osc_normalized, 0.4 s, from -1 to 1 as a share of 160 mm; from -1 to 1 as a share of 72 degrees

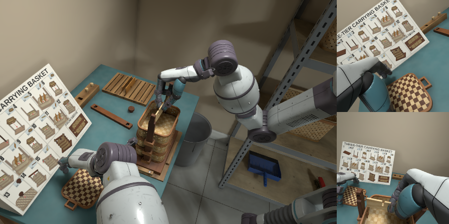R 596 -130 251, 11 33 -94, 97 -26 3, 0, tips 22 49 153, 25 68 155, 9 56 79. L 763 110 56, 4 0 -100, -99 11 -4, 119, tips 21 17 150, 30 -133 152, 5 -134 153. Base. Camera 487 456 795, 10 -71 -69, -95 -28 15

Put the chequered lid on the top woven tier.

[0.000, 0.000, 0.000, 0.000, 0.000, 0.000, 1.00, 0.000, 0.000, 0.000, 0.000, 0.000, 0.000, 0.000, 0.000, 0.000, 0.006, -0.021, -0.183, 0.002, 0.001, -0.014, -1.00, 0.000, 0.000, 0.000, 0.000, 0.000, 0.000, 0.000, 0.000, 0.000, 0.000, 0.000, 0.000]
